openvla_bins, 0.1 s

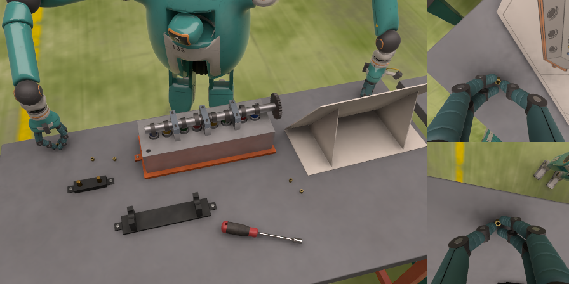R -520 7 1246, 1 62 78, 89 -36 27, 2, tips 0 -11 146, 12 11 147, -12 6 147. L 558 -173 1375, 2 63 78, -42 71 -56, 2, tips 0 12 146, 12 -10 147, -12 -6 146. Base. Camera 991, -1 -62 -78

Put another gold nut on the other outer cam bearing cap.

128 127 126 128 128 128 1 128 128 128 128 127 128 128 127 128 128 127 127 128 128 128 0 128 128 128 128 128 128 128 128 128 128 128 128
